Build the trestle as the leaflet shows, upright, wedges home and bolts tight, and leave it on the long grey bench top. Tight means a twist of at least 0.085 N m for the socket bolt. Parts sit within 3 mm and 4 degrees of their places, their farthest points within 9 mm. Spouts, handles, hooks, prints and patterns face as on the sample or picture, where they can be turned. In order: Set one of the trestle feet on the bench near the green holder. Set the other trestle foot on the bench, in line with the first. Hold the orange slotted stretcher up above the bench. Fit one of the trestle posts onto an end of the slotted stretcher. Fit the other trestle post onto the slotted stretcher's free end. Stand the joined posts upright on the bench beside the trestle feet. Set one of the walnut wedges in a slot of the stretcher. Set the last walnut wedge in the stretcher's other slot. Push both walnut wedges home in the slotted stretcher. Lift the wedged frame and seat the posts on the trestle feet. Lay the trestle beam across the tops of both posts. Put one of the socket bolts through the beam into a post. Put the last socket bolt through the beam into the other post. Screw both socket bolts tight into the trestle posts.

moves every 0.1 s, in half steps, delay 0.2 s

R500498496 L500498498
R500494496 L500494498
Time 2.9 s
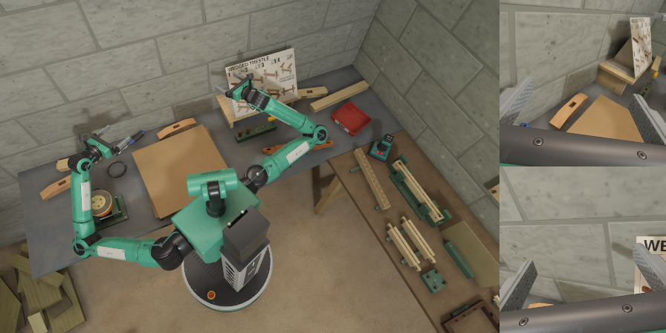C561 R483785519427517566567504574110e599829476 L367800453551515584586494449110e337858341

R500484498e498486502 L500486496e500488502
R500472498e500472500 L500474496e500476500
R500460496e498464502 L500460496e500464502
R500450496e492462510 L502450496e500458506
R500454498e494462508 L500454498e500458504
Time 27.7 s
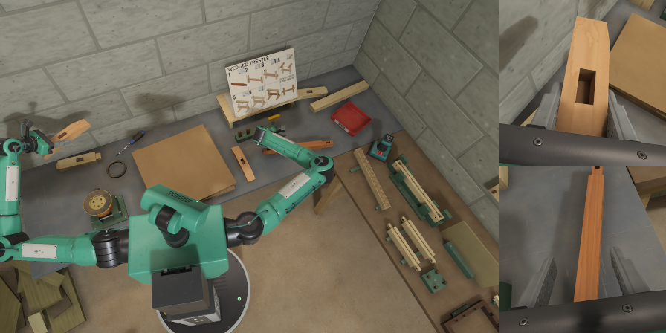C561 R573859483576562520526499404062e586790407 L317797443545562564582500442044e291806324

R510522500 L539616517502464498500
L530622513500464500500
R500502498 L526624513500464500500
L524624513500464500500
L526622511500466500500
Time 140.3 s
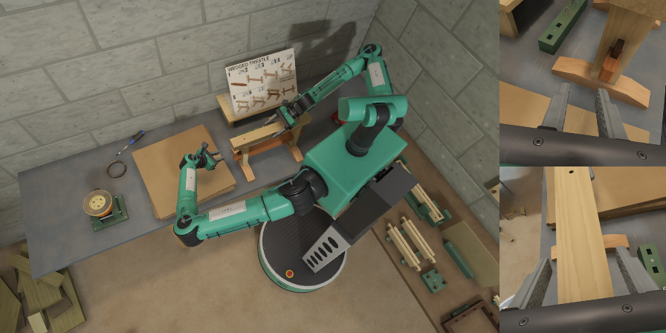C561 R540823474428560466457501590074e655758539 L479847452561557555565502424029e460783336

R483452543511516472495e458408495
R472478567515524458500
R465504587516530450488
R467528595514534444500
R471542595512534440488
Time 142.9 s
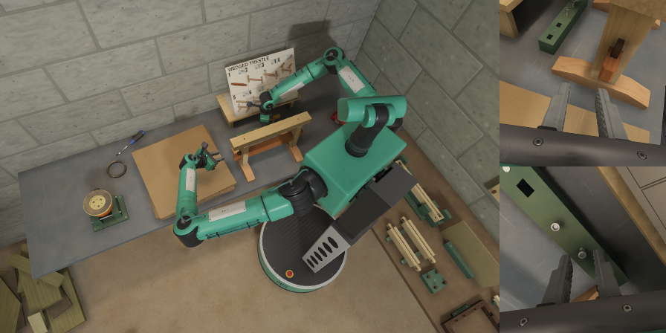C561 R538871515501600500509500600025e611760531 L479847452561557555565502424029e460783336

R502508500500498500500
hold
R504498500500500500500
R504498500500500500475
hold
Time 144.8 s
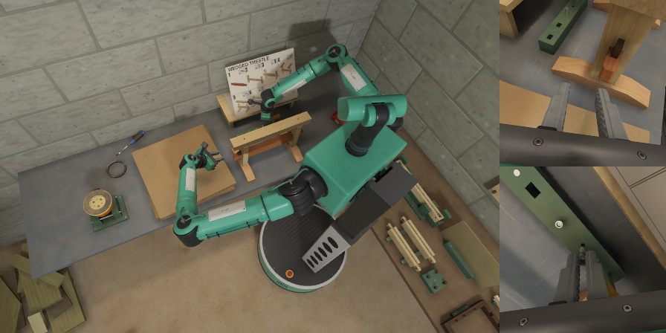C561 R536860516492600501510499599008e618751534 L478847452561557555565502424029e460783336

R461388537508508556500
R459388539508508556500
R459386539508508556500
R461386537510508556500
R465394533510508550500
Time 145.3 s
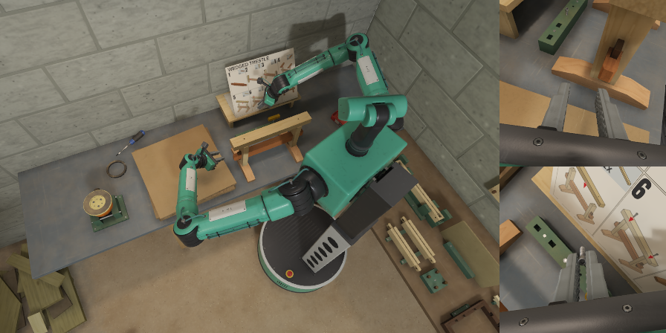C561 R527834524452587509517500599008e636744537 L479847452561557555565502424029e460783336

R473408529509506542500
R483436519505504528500
R492462510504502516500
R496484504
hold
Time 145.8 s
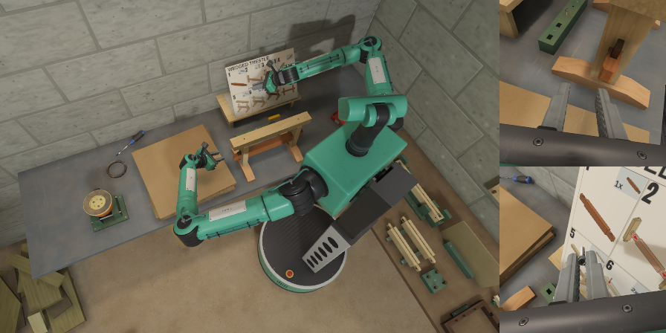C561 R518808532422560518523501597008e650749539 L479847452561557555565502424029e460783336

hold
hold
hold
B499504495
B498510487
B496517477
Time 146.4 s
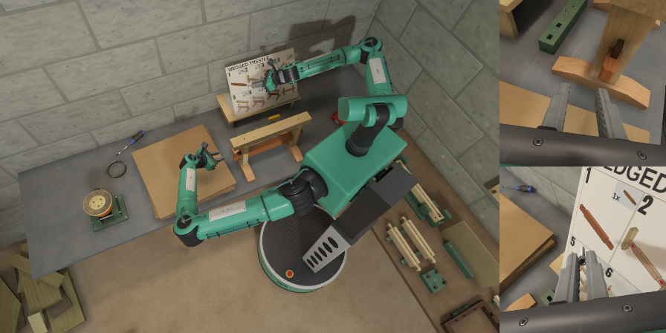C561 R518807532421558518523500597008e650750538 L479847452561557555565502424029e459783336

B494524469
B493531460
B492537451
R500498496 B491543443
B490548437
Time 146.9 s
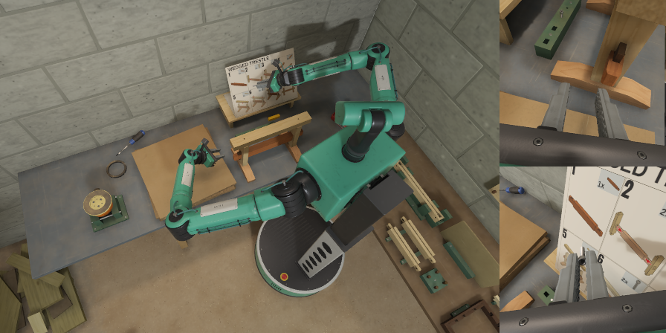C561 R527807532423558527534500594008e660750521 L479847457567557548557502418029e446783345

B490552431
B489556426
B488559422
B488562419
B489563417
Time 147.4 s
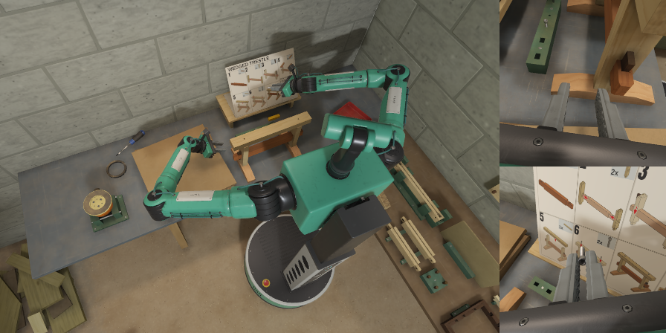C561 R545807529431558543553500585008e672750492 L482847466576557532537502407029e426783362

B489564416
B488563416
B488562418
B489560421
B489557425
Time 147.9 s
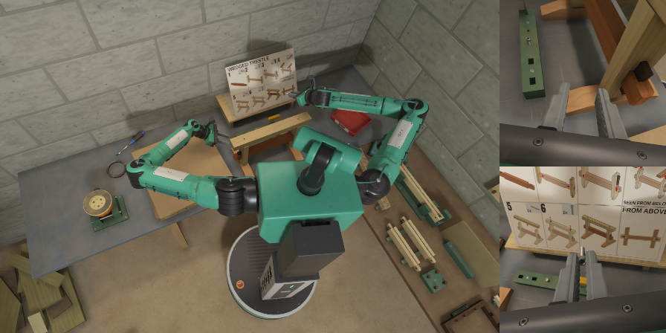C561 R570807517449558563578500562008e677750436 L489847478582557505504502400029e402783402

B489554429
B490549435
B491544441
B492538449
B493533457
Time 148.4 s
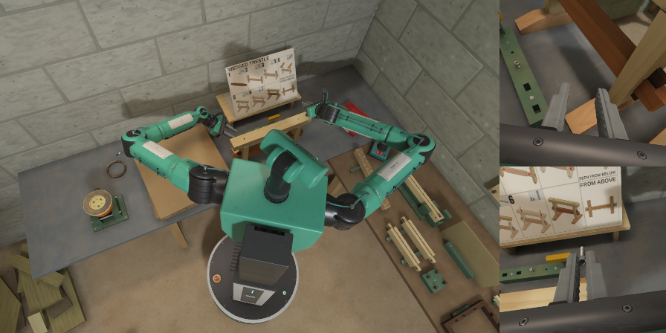C561 R586807502468558574592500540008e669750397 L498847486581557483478502402029e394783434

B494526466
B495519475
B497512484
hold
hold
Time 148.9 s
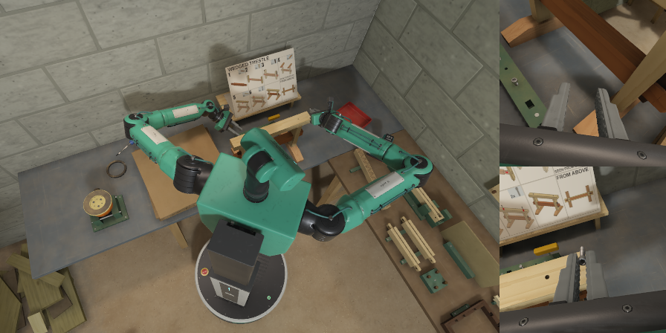C561 R592807493478558578596500527008e662750381 L503847489578557473466502406029e393783449

hold
L506500502502500504500 B500500499
L510506506504502510500
L525516519509506522500
L539524531515510536500
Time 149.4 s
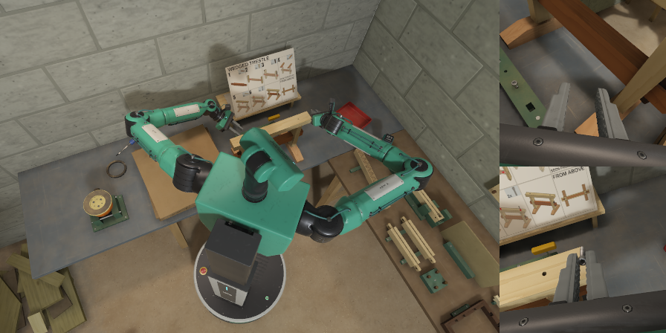C561 R593807493478558578596500527008e662750380 L504847489576559473465502406029e394783451

L551526544523514549500
L554526550526516555497
L554522554530516559500
L552522554532514559500
L546526551534514555500
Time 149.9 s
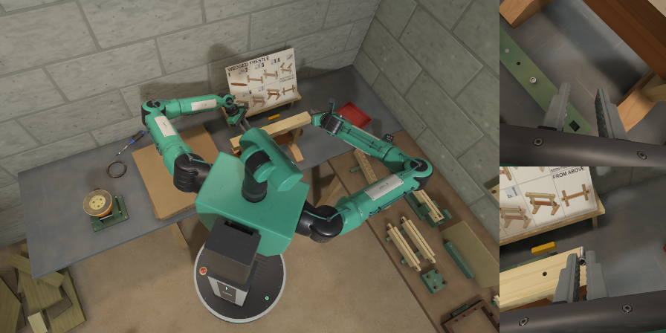C561 R593808493478559578596500526008e662750380 L515854500545586478454501411026e418778468

L539536545531514549500e631480536
L525544531523510537500
L512548516517506525500
L502538504
L500520498
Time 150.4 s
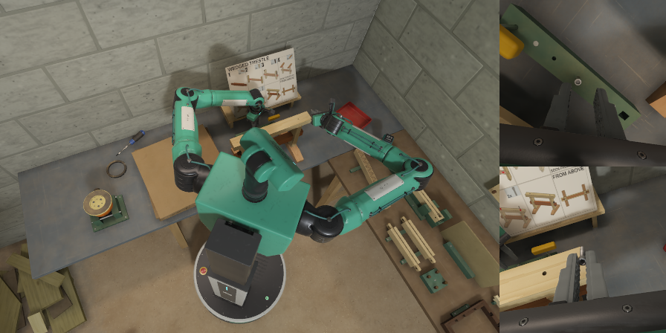C561 R593807493478558578596500527008e662750380 L526863512503600498444500417026e447774476

L498508498500500500500
L498502498
hold
hold
hold
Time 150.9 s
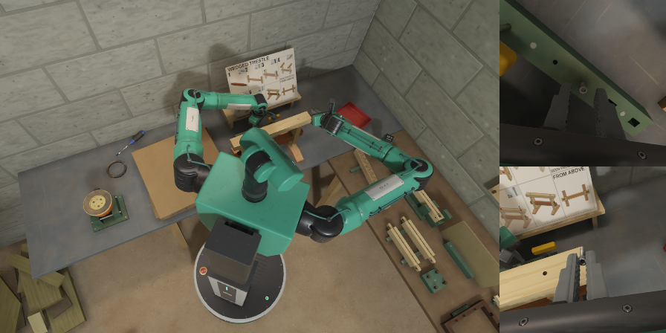C561 R593807493478558578596500527008e662750380 L526868512500600500443500418026e448776476

hold
L498498498
L496498498
hold
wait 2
L498508498
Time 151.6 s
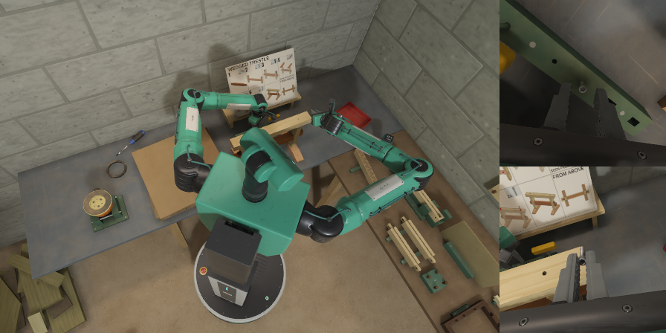C561 R593807493478558578596500527008e662750380 L525868512500600500443500418026e448776476

L498516498502500500500
L498520498
L498514498
L498508498
hold
hold
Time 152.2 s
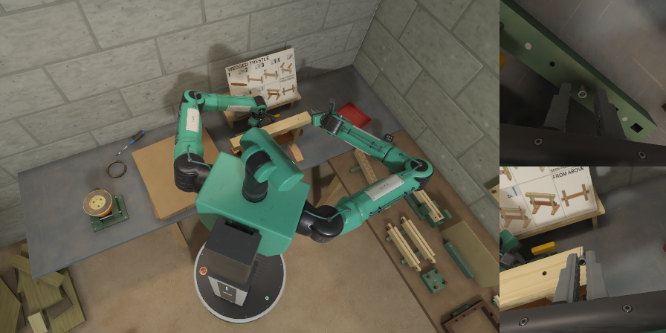C561 R593807493478558578596500527008e662750380 L525872512500600501443501418026e449778476

L500498498500500500473
hold
hold
hold
hold
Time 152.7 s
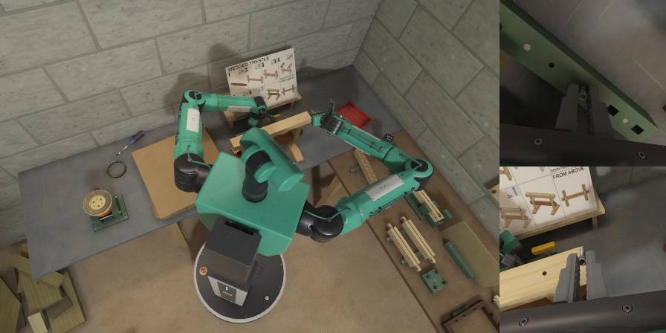C561 R593807493478558578596500527008e662750380 L525872512500600501443501418009e449778476

hold
R496498498496500498500 L498490500
R492496498488500498500 L498482498
R480494499474500493500 L498462498500496500500
R472496499462502489500 L498444496500492500500
R466492497450502484500 L494430492500478500500
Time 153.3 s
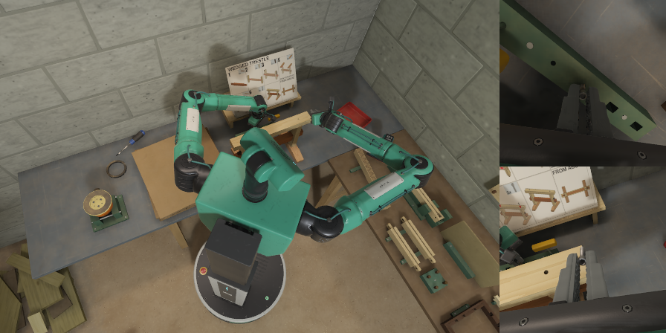C561 R592807493479563575596501526008e661747381 L525870512500600501443501418009e448777476

R464490495444502484500 L492426486500462500500
R462486493442502484500 L493430482500450500500
R462486491442502486500 L493440478500444502500
R464488491442500486500 L493446474498442502500
R466496491446500486500 L491448470498442500500e486474502
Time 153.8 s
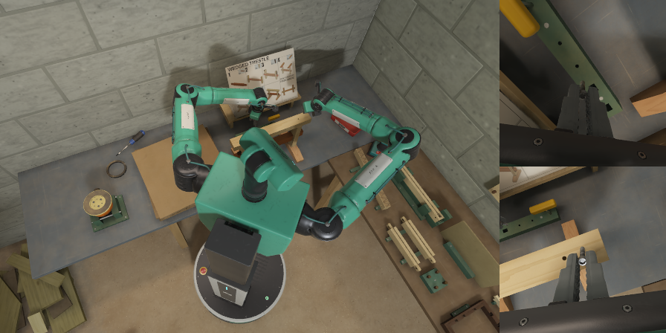C561 R584805493491592538597499525008e645728398 L524852509500600501471501404009e443769477

R472508491458500489500 L491448470500440500500
R482518491470502493500 L491450466500440500500
R494520494484502496500 L491452464500440500500
R500514496 L491452462500440502500
R504506496 L491454464500440502500
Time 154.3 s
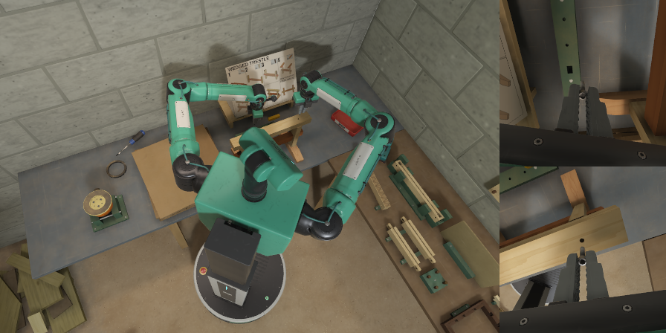C561 R577807491500600500597500524008e627729413 L522839502500600500525500403009e436762476

L491456462500440500500
R502498498 L489456462500440500500
L489456462500440500500
L489458462498440500500e488478498
L489458462498440500500e486480498
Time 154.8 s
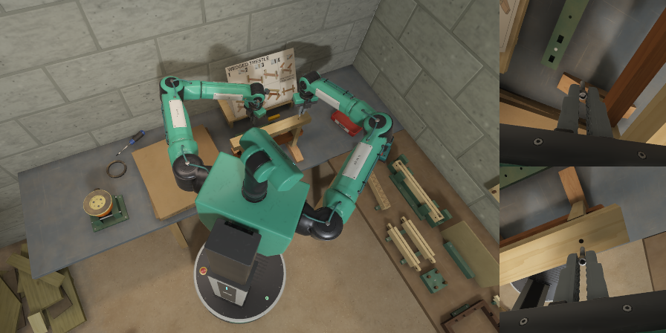C561 R577808491501600500597499524008e626730415 L519828492500600500572500430009e430757475

L489458462500440500500e488484496
L489460460500440502500e486482496
Re494502504 L487458462500440502500e488484496
L487458462500440500500e484486494
L487458462500440500500e486482496
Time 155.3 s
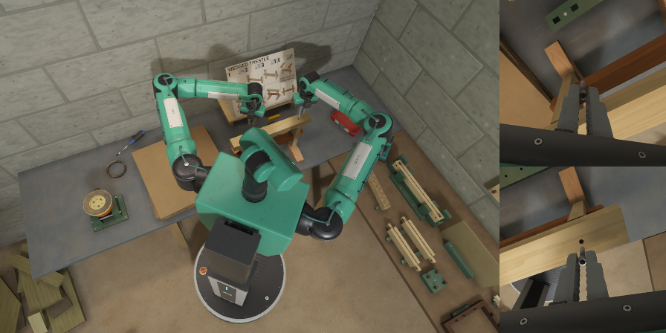C561 R577809491501600500597499524008e626730415 L516817483500600500598500478009e425752474

L487462462500442502500
L489458464500442500500
L485464462500440500500
L485460462500440500500
L485464460500440502500
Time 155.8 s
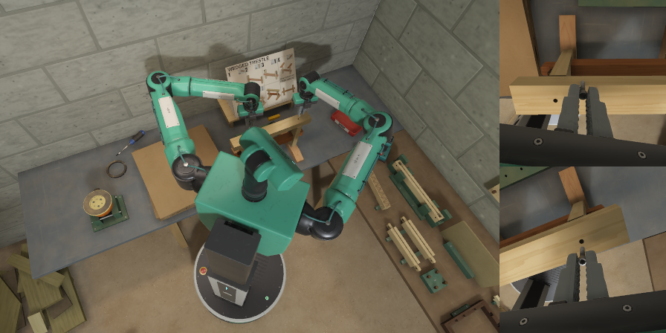C561 R577809491501600500597499524008e626729415 L512806472501600500593499537009e420747471

L483474457500442502500
L483490459500444500500e488486492
L487512468500456500500e490500496
L491526478500470500500e496514500
L496526486500484500500e498514502
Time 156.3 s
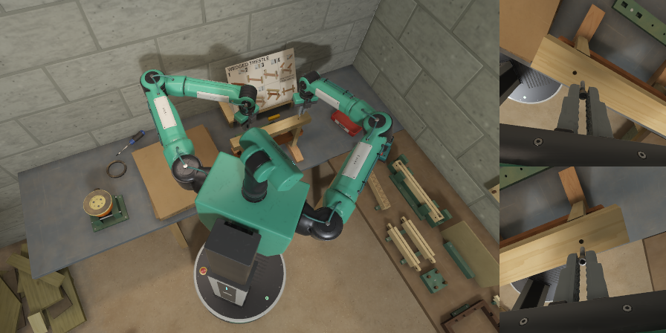C561 R577809491501600500597499524008e626730415 L508802462500600500564499577009e416744469

L498518492500494500500e502506500
L500506496500498500500e504502500
L502498498e504504502
Le504504502
hold
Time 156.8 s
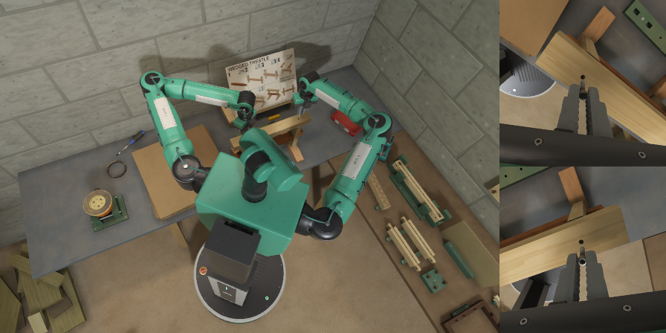C561 R577808491501600500597499524008e626729415 L508806461500600500558500582009e416745469

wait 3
L502498496
hold
L502500496
hold
hold
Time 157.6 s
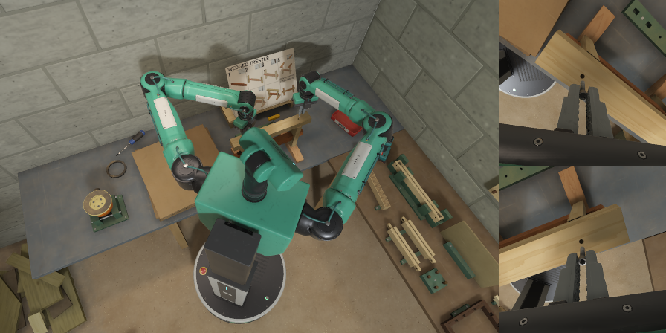C561 R577808491501600500597499524008e626729415 L508806461501600500558500582009e416746470

hold
R500504498 L502502498
R498510498 L502508498502500502500
R498516498502500500500 L502516496
R500518498504500500500 L500518496502500502500
R500518496 L500518496
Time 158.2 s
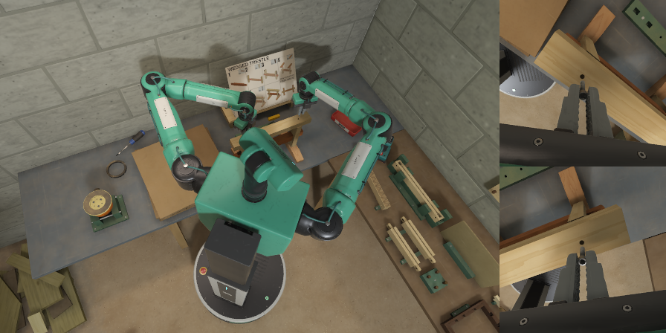C561 R577810491501600500597499524008e625730415 L508808461500600501558500582009e417746470

R500516496 L500514498502500500500
R500512496 L500512498
R502506498 L500508496
R502502498
L502498498
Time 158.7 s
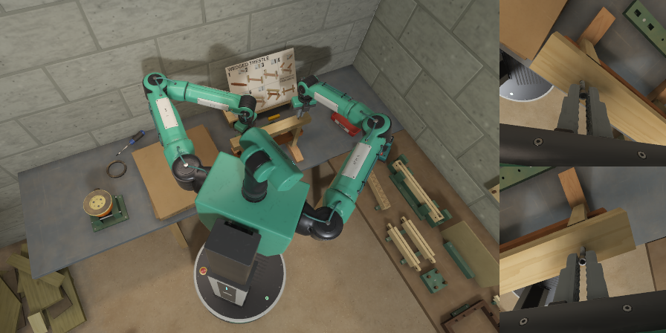C561 R576814491501600501597499524008e626732415 L508812461499600502558499582009e417748470

hold
hold
R500504498 L500504498
R500510496498500500500 L500510496
R500518496 L502520496498500498500
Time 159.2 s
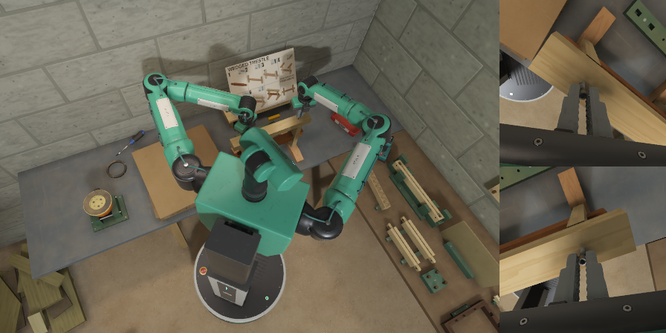C561 R577815491501600501597499524008e626733416 L508813461499600502558499582009e417749470

R500522498498500500500 L502524498
R500520498498500500500 L500520498498500500500
R500510498498508500500e492508506 L500510498500508500500
R500506496500546500500e492498504 L502502496500548500500e502498502
R500506496500590500500e490492504 L502500496500590500500
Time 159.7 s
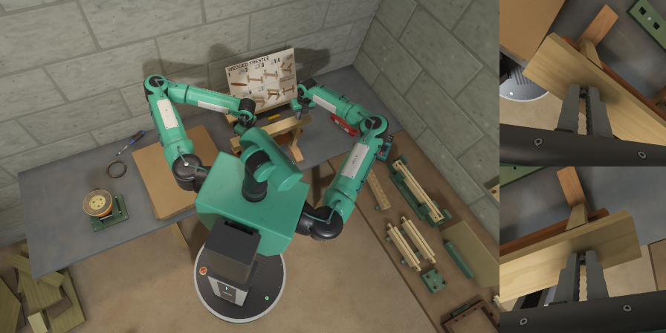C561 R576819491501600499597499524009e625736417 L508818461500600500558500581009e417751470

R500506496500614502500e488488506 L502498498500612500500
R502506498500618500500 L502498498500616500500
R502506498500618500500e486488506 L502498498500616500500
R502506496500618500500 L502498498500616500500
R502506496500618500500e484484504 L502498498500616500500e502494502
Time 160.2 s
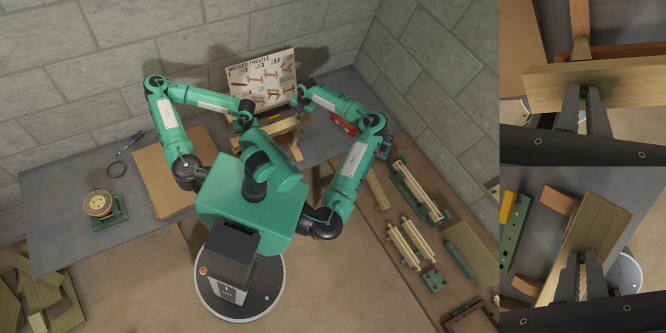C561 R576819491500600499575499434008e623731417 L508818461500600500600500499009e417751470

R502506496500618500500 L502498498500616500500
R502502498500618500500e480480505 L502498498500618500500
R502498496500618500500e492496504 L502498498502618498500
R502498496500618500500 L502498498502616498500
R502498496500618500500 L502498498500616500500e504496500
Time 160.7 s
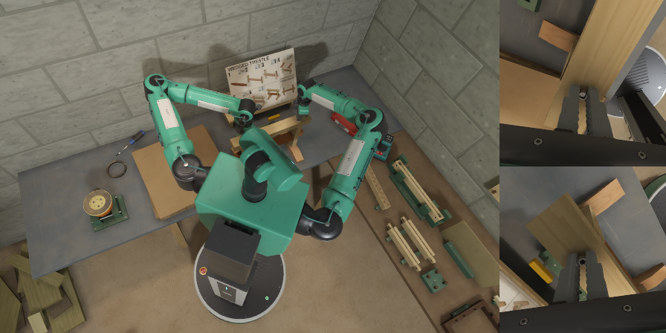C561 R576820491500600499478499402008e620726417 L508818461501600500547500412009e417750470

R502498496500616500500e496502504 L502498498500616500500
R500498496500616500500 L500498496500616500500
R500498496500618500500e502510506 L502498498502618500500
R500498496500618500500 L500498496500618500500
R500498496500618500500e500510502 L502498496500616498500
